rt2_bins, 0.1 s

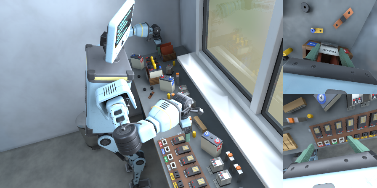R 332 -436 204, 0 0 -100, 0 -100 0, 110. L 489 608 81, 0 0 -100, 0 100 0, 63. Base. Camera 97 -1125 1113, 7 76 -65, 96 -22 -15

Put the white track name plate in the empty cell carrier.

0 128 128 128 128 128 128 0 128 128 126 128 128 127 132 128 128 128
